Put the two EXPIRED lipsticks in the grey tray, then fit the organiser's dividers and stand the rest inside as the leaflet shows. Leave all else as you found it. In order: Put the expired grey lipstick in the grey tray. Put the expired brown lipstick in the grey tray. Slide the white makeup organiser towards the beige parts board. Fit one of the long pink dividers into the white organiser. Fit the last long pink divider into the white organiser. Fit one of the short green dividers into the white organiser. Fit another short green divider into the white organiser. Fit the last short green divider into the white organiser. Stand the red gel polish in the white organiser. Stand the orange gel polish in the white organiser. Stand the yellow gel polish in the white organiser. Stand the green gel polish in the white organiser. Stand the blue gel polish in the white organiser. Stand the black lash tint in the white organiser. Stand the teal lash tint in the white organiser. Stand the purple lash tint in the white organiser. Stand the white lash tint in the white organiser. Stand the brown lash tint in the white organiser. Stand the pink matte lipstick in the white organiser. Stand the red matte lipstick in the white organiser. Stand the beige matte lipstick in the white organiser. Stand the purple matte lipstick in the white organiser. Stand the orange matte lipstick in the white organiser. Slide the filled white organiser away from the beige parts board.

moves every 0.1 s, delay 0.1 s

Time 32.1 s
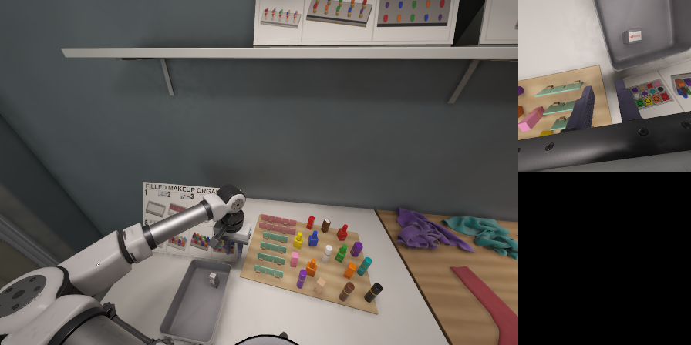C535 R481642333497599489402500521031e417579278

R550500525502494499500
R550500525502494499500
R550500524502494499500
R550500524502494500500
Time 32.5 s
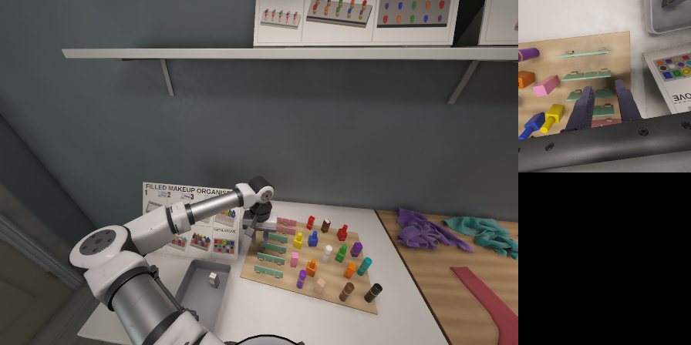C535 R503642344499600491401500511031e429580299

R550500524502494500500
R550499524502494499500
R550499524502494499500e542503533
R550500524502493500500e543503530
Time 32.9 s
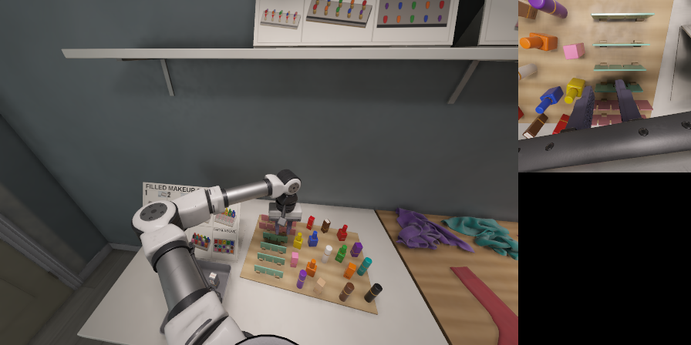C535 R525642354500600493400500501031e445580316

R550500524502493500500e545502527
R550500524502494500500
R550500524502494500500
R549500524503494500500
